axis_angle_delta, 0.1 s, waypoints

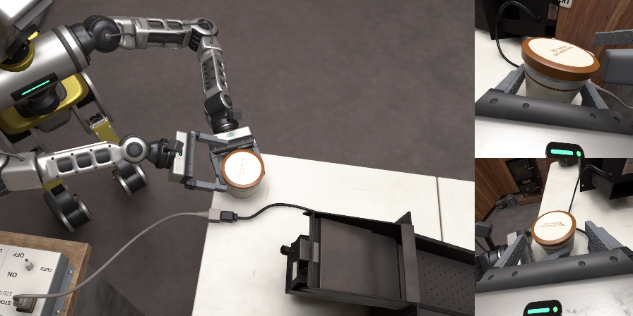R 560 254 125, 58 74 -34, 79 -62 0, 110. L 587 297 56, 94 -33 -10, -33 -94 0, 94. Camera 938 -17 1041, -36 30 -88, 60 80 3

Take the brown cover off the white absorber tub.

right position: 0.0 0.0 0.0
left position: -0.2 -0.4 0.1; rotation: -0.33 -0.86 -0.38 0.3; gripper: 7.8
